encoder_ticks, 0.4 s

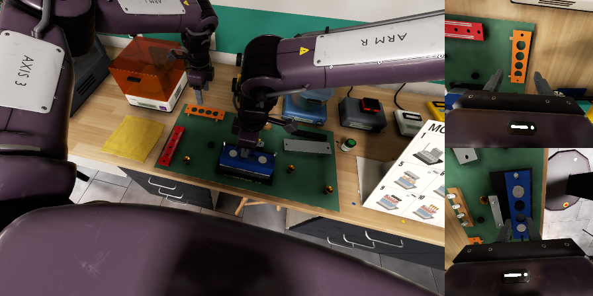R joints 115 9 -112 106 -66 19 96, 404 16 901, 0 0 -100, -100 0 0, 32. L joints 108 21 -129 65 -67 29 44, 613 217 877, -1 0 -100, 100 0 -1, 66. Torso joints 664. Base. Camera 124 17 1359, 49 12 -86, 24 -97 0
3360,2147,772,3249,1296,2265,3142,32,3281,2290,576,2787,1283,2378,2545,66,664,0,0,2048

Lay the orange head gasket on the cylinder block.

3439,2272,737,3268,1273,2328,2996,70,3195,2287,599,2747,1317,2324,2537,66,664,0,0,2048
